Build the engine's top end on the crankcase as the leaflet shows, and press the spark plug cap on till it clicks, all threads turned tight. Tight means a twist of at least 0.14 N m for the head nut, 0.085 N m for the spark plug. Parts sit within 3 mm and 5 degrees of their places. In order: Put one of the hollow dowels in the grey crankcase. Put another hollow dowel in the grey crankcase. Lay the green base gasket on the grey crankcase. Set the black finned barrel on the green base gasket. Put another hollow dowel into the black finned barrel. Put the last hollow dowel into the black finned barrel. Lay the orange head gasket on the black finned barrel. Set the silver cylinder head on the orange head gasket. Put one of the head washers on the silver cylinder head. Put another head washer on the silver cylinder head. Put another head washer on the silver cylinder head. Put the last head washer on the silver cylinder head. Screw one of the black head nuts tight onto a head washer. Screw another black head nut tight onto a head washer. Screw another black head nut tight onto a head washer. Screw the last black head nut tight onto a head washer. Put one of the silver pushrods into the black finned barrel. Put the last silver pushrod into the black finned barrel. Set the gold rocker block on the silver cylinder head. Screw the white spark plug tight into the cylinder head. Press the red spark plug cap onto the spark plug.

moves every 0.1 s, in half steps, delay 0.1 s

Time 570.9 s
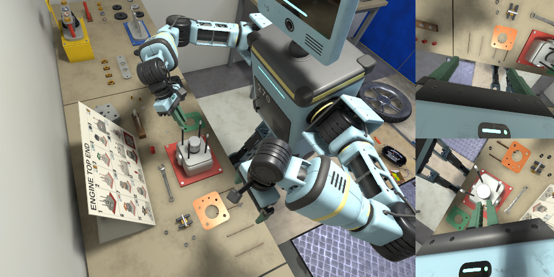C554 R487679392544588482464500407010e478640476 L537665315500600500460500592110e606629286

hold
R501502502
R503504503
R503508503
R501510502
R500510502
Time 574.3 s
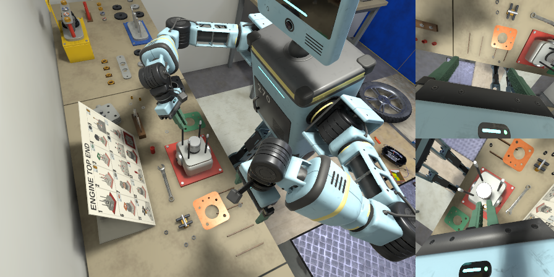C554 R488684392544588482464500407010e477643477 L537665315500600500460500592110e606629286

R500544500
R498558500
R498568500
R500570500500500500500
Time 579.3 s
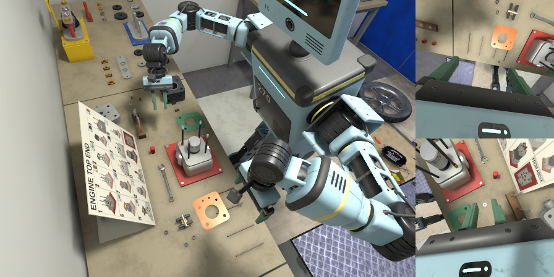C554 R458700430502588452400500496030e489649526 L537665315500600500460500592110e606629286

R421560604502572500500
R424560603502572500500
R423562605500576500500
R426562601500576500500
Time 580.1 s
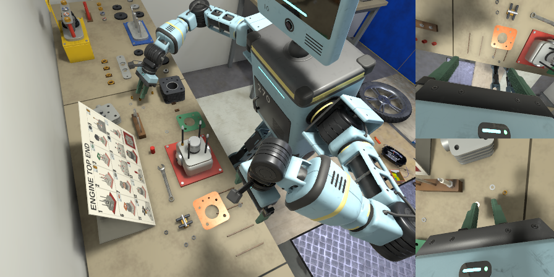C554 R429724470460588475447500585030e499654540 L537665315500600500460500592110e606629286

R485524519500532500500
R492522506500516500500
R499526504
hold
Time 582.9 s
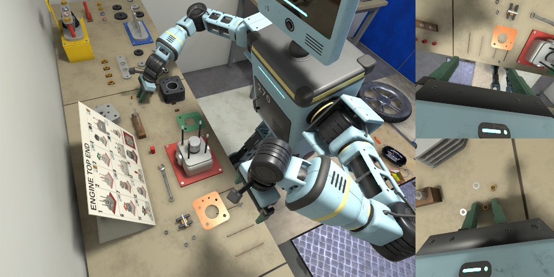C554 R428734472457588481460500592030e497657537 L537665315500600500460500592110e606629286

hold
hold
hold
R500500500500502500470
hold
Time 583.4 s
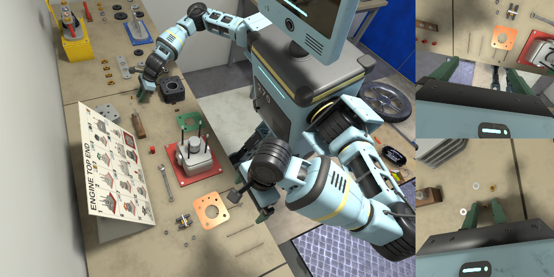C554 R428733472457588481460500592030e498656538 L537665315500600500460500592110e606629286

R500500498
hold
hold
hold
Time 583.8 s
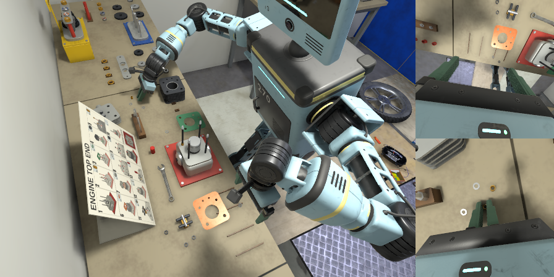C554 R428733472457588481461500592010e497656538 L537665315500600500460500592110e606629286

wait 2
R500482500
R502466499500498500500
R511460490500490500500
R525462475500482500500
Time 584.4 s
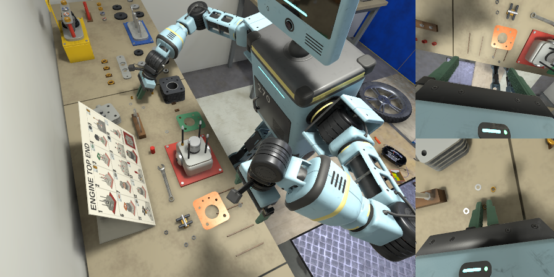C554 R429729472457588481459500591010e498655538 L537665315500600500460500592110e606629286

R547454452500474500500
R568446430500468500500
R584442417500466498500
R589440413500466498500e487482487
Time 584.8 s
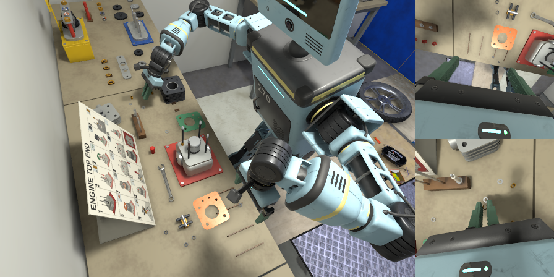C554 R443717458462588471439500579010e499652540 L537665315500600500460500592110e606629286

R590442411500466500500e480480479
R590442411500468500500e474482471
R589442413500470498500
R589442413500470498500
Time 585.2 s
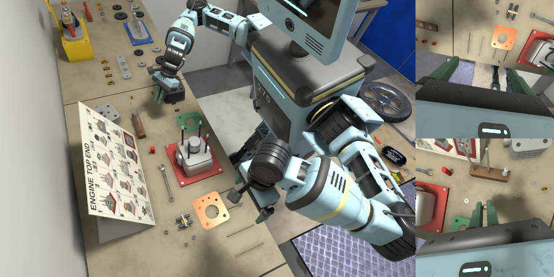C554 R462704439470588463422500563010e494649534 L537666315500600500460500592110e606629286

R591440411500468500500
R591442413500468500500e460472435
R589442413500468500500
R589442413500468500500
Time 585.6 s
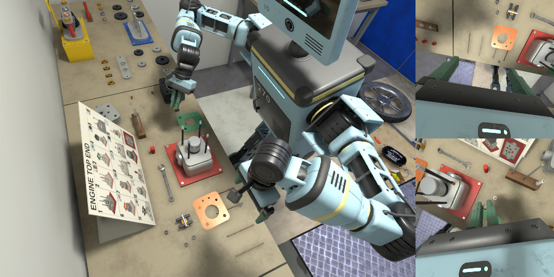C554 R481691420479588457410500543010e485643520 L537665315500600500460500592110e606629286

R588446418500468498500
R580448425500470498500e476462414
R567456436500472500500
R553464451500474500500
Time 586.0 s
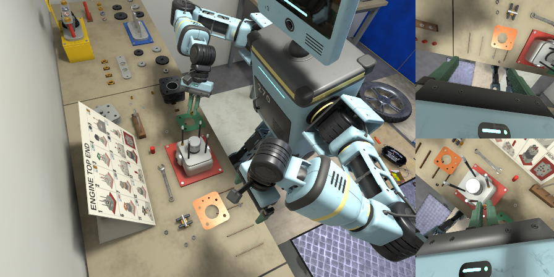C554 R498680404489588455402499522010e479636501 L537665315500600500460500592110e606629287

R532482469500480500500
R516494483498486500500
R506510493
R502518500500498500500
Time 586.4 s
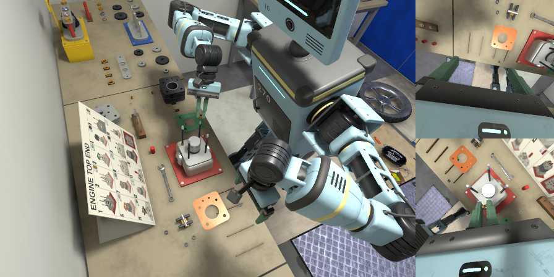C554 R503678399494588453401500511010e479635496 L537666315500600500460500592110e606629286

R500516500
R500506500500500500500
hold
hold
hold
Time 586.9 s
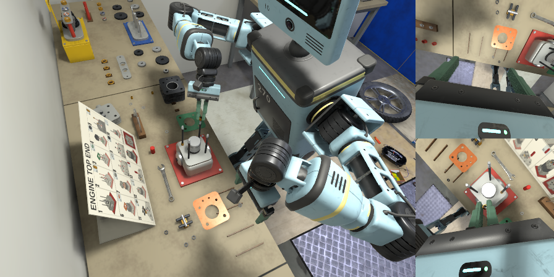C554 R503680399495588453401500511010e478637496 L537665315500600500460500592110e606629286

hold
R500502498
R501506496
R500508498
R500510500
R500510500
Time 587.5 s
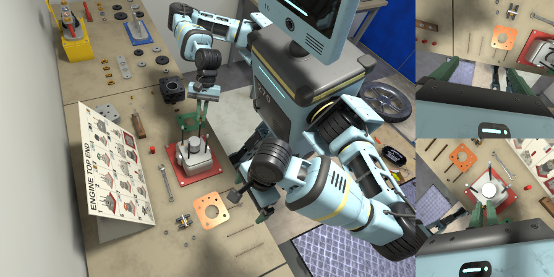C554 R503681399495588453401500511010e478638496 L537665315500600500460500592110e606629286

R500508500
hold
hold
hold
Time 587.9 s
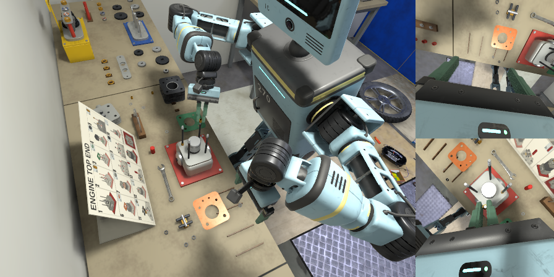C554 R503683399495588453401500511010e478638496 L537665315500600500460500592110e606629286

R500510500
R500524500
R498544500
R498560500
R498568500e498534500
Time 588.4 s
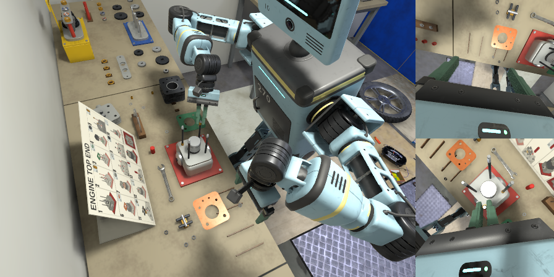C554 R503690399495588453401500511010e478644496 L537665315500600500460500592110e606629286

R498570500e500534500
R498570500e500538498
R498566500e502538499
R498552500
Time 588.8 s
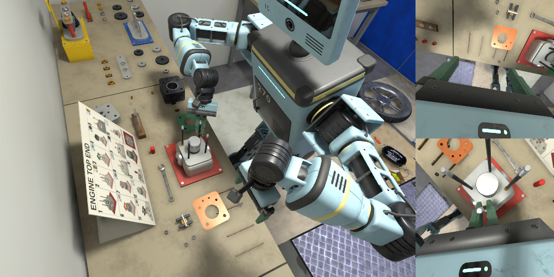C554 R503702399495588453401500511010e478649496 L538665315500600500460500592110e606629286

R498530500
R498516500
hold
hold
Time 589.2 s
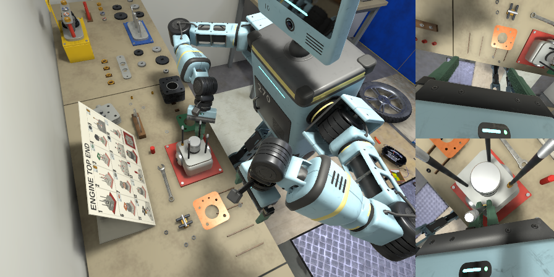C554 R504710399495588453401500511010e478654496 L538665315500600500460500592110e606629286

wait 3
R496504499
R496508499
R496512499
R496512499
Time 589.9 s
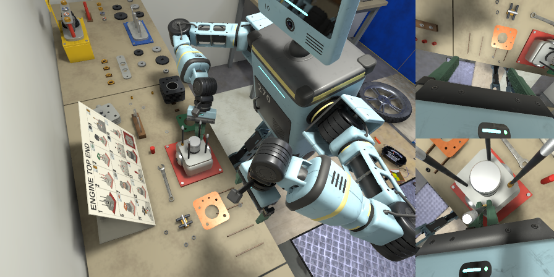C554 R504711399495588453401500510010e478655496 L538665315500600500460500592110e606629286

R496510499
R498500500
hold
hold
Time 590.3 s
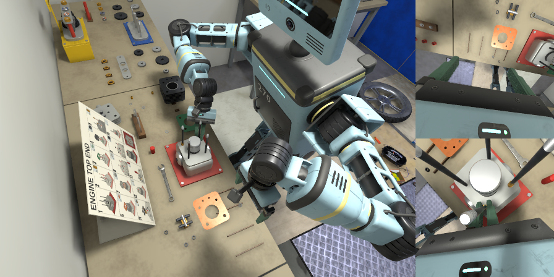C554 R504712399495588453401500511010e478655496 L538666315500600500460500592110e606629286

hold
hold
hold
R496500499500500500510
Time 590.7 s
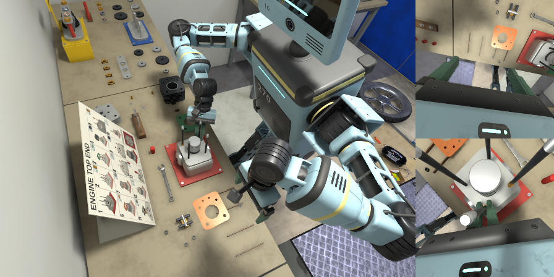C554 R504712399495588453401500511010e478655496 L538665315500600500460500592110e606629286

hold
hold
hold
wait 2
R500484500
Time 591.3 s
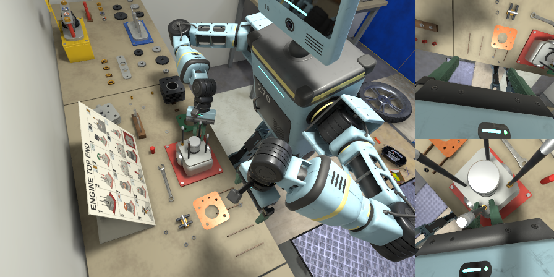C554 R503712399495588453401500511020e478655496 L537665315500600500460500592110e606629286

R500466500
R502446500
R502434500
R500426500e498452500
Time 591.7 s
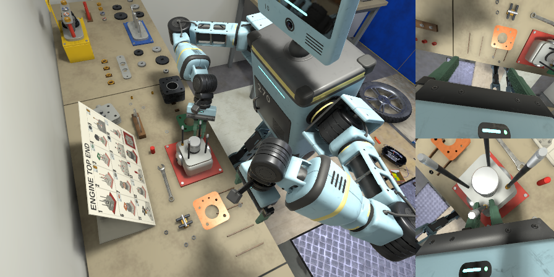C554 R503705398495588453401500511020e478652496 L537665315500600500460500592110e606629286

R500426500e500450498
R502424500
R502426500500498500500
R502438500500492500500
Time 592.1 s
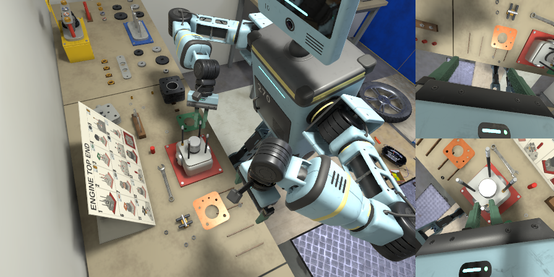C554 R503687399495588453401500511020e478640496 L537665315500600500460500592110e606629286

R500456502498480500540
R496490516494458499540
R493520527491438496540
R491540537489432493540
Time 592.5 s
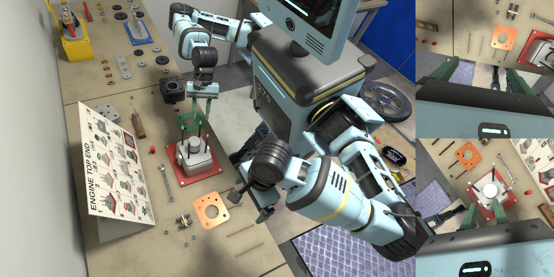C554 R503681401506587451401500488049e479642503 L538666315500600500460500592110e606629286

R490548541489432495540
R489552545491430496539
R488558549491428494500
R487562552492426492500
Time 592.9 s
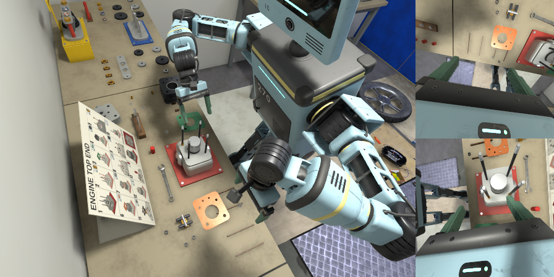C554 R501691410534583456419502441107e482654511 L537665315500600500460500592110e606629286

R483568560494422490500
R482576566496416491500
R481580570497412489500
R479578569499412487500e492530449
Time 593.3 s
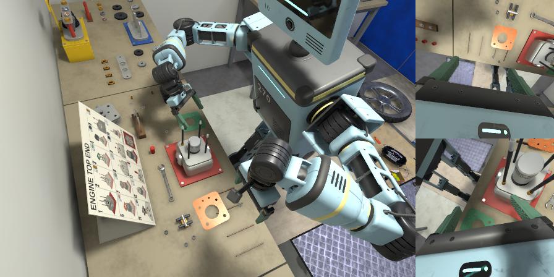C554 R497707424560578481466503406110e482664507 L537665315500600500460500592110e606629286

R479570561500416490500e489522442
R481560553504424493500e490512440
R487548538505438495500e490498446
R489534522503454497500e490486454
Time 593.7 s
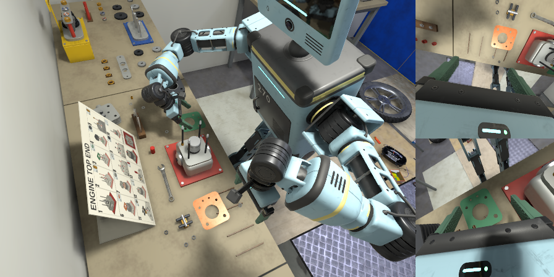C554 R494720435567572516518504402110e481667498 L537666315500600500460500592110e606629286

R493528513502472499500e493492468
R497526505
R500518502
R500508500
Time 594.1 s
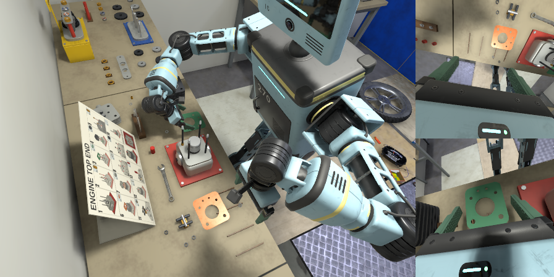C554 R492727439564570532540505409110e480667491 L537665315500600500460500592110e606629286

hold
hold
hold
R500502500501500502500
R501504502502500511500
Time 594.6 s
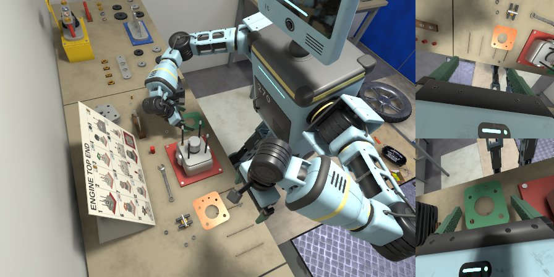C554 R492727439563571532540506409110e480667491 L537665315500600500460500592110e606629286

R503508505502498517500
R504508507502498517500
R503510505
R500510502501500502500
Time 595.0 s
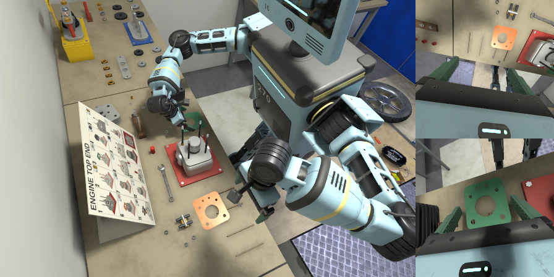C554 R493729440555577533540511409110e480665493 L538665315500600500460500592110e606629286

R500512498
R500510498
R500510500
R500508500
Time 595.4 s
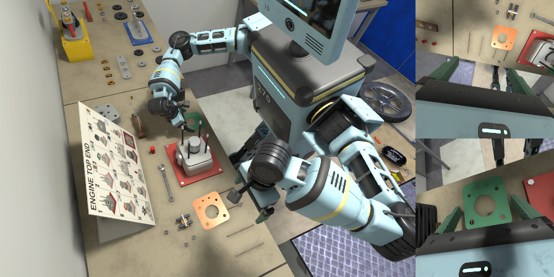C554 R493731439555576534540511409110e480667492 L537665315500600500460500592110e606629286

R500506500
hold
hold
R497500503
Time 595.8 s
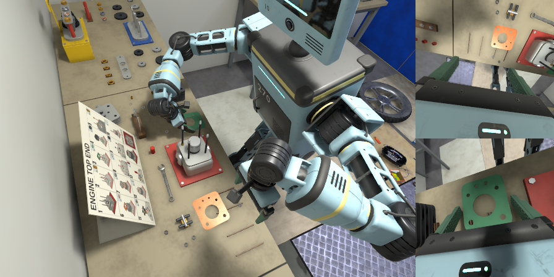C554 R493732439555576534540511409110e480667492 L537665315500600500460500592110e606629286

R496500507498500500500
R497504505490500498500
R500508502483500494500
R500506502487500495500
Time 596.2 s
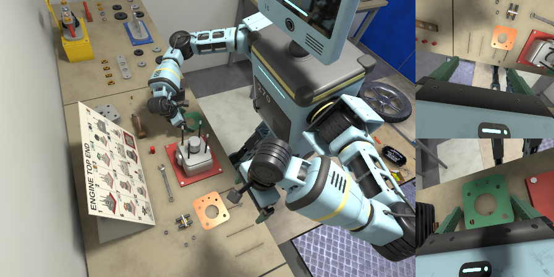C554 R492733440556577530540506409110e480667494 L537665315500600500460500592110e606629286

hold
R500500498
hold
hold
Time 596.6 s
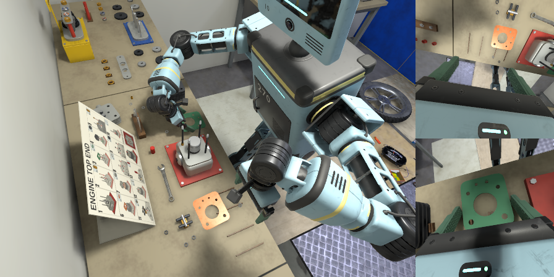C554 R492733440557577527540502409110e481668496 L537665315500600500460500592110e606629286

hold
R500500500500500500495
hold
R500500500500500500495
hold
R500500500500500500495
hold
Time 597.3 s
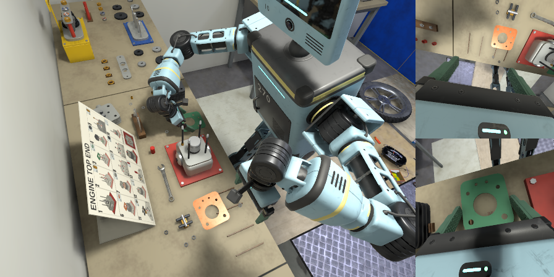C554 R492733440557577527540502409107e481668496 L537665315500600500460500592110e606629286

hold
R500482500
R502462499500502498500
R509440488500518498500
R520426478501538496500e499470529
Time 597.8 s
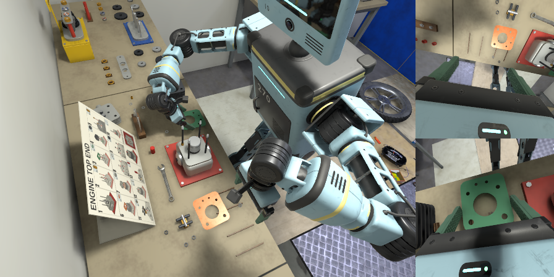C554 R493726439559577524535502406107e481665498 L537665315500600500460500592110e606629286

R529412466501550496500e499464537
R537406458499554496500e501466537
R538404454499556496500e505468538
R536402453499558494500e508466537
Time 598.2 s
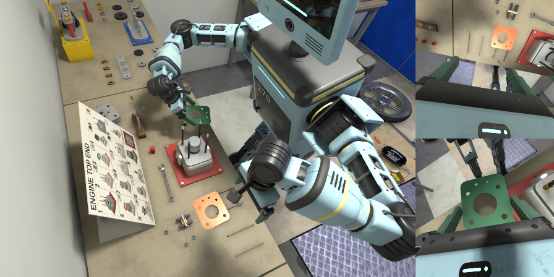C554 R500706431565576499497501400107e481658506 L537665315500600500460500592110e606629286

R534408455499558494500
R531416456497558495500
R526424461497560497500
R521432464497560495500
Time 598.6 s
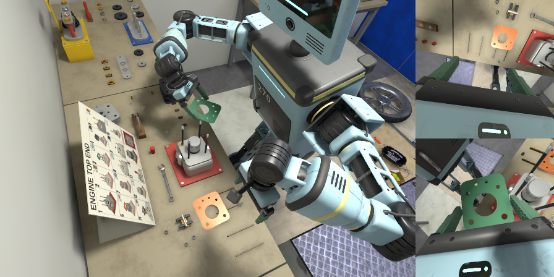C554 R507688421560574470455501411107e483651514 L537666315500600500460500592110e606629286

R516444469497560495500
R510456474497560497500
R505468479496558499500e518472537
R502480484497556497500e518472535
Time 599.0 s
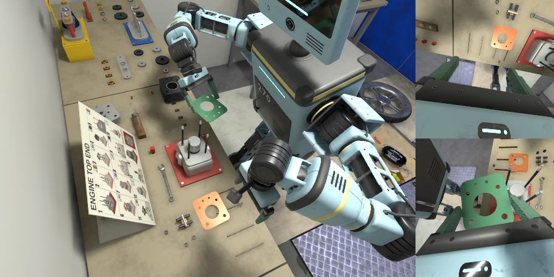C554 R509678415542572445421500439107e486645522 L537665315500600500460500592110e606629286

R498490491497544497500
R497496495498530500500
R497502497500514500500
R498500500500504500500
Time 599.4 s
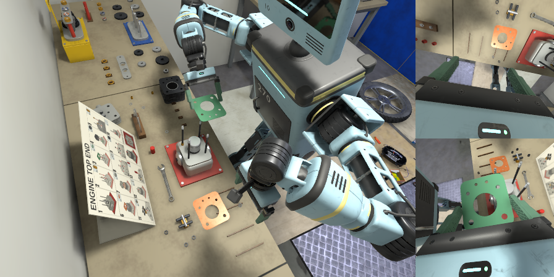C554 R509677414529570435409500460107e489643526 L537665315500600500460500592110e606629286

hold
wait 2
R496502491
R493504480
R485506461
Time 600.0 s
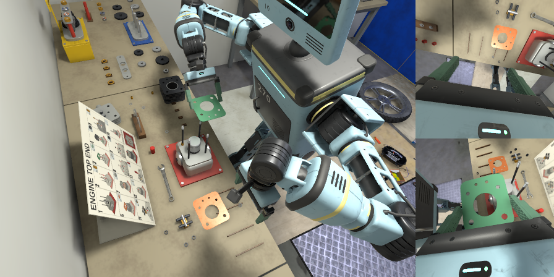C554 R508677413529570435409500460107e488643524 L538665315500600500460500592110e606629286

R478506447
R474506438
R473506434
R473506434502502500500
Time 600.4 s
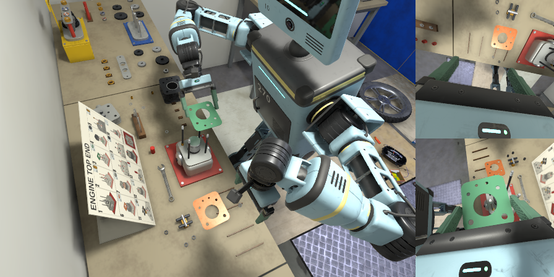C554 R504678401529571435409500459107e482644511 L537665315500600500460500592110e606629286

R474508438
R480512456500500500500
R490516475e494502476
R496510491
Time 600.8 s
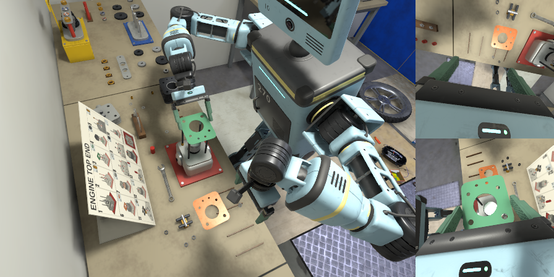C554 R499681390529571436409501459107e479644501 L537666315500600500460500592110e606629286

R499502498
hold
hold
hold
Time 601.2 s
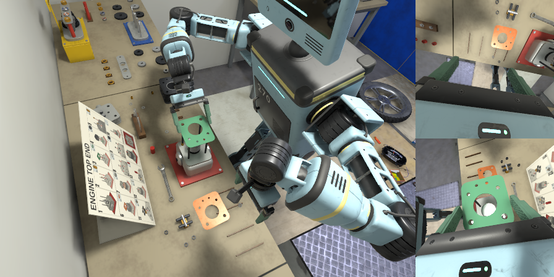C554 R498681389529571436409501460107e479644501 L537665315500600500460500592110e606629286

R500500500498500500500
R500502500492500498500
R500504500491502496500
R500508500
R500508500498500500500
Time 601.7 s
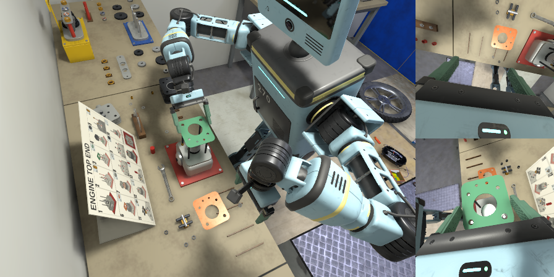C554 R498682389530567432408501460107e479647503 L537665315500600500460500592110e606629286

R500510500
R500508500
hold
hold
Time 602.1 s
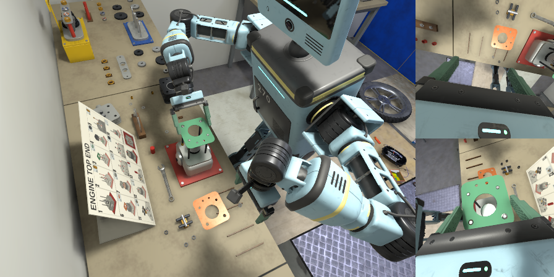C554 R499684389530567432408500460107e479648503 L537665315500600500460500592110e606629286

R500500500
hold
R500504500
R500512500
R500528500
R498546500
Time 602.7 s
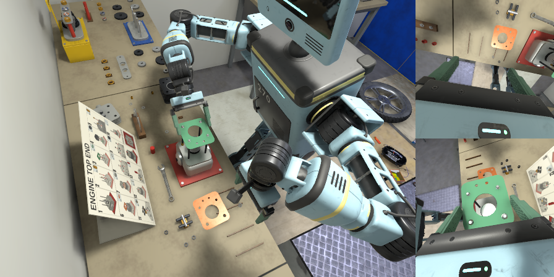C554 R499686389530567432408500460107e479649503 L537665315500600500460500592110e606629286

R498560500
R498564500
R498564500
R498562500
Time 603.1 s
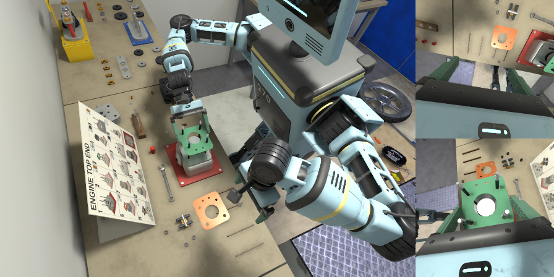C554 R498698389530567432408500460107e480656503 L537665315500600500460500592110e606629286

R498550500e503518497
R498534500
R498520500
hold
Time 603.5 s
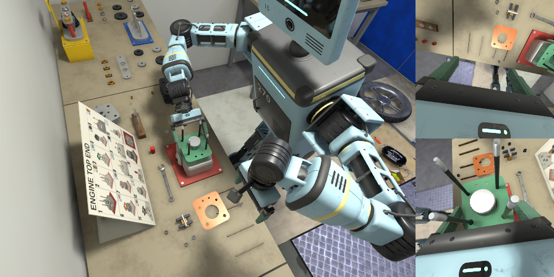C554 R499708389530567432409500459107e480660502 L538665315500600500460500592110e606629286

hold
hold
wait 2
R500500500
hold
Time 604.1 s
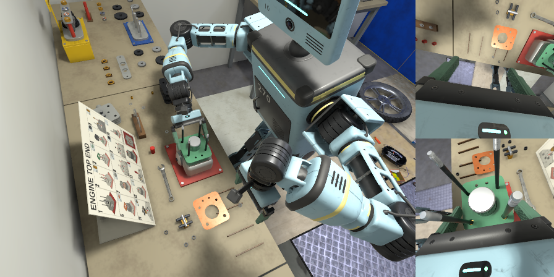C554 R499708389530567433409500460107e480660502 L537665315500600500460500592110e606629286

R500504500
R500508500
R500512500
R500512500
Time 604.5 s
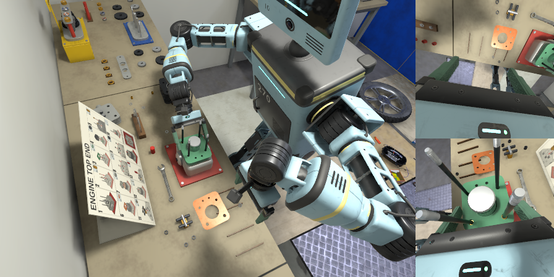C554 R499710389530567432408500460107e480660502 L537665315500600500460500592110e606629286

R500510500
R500510500
R500512500
R500512500
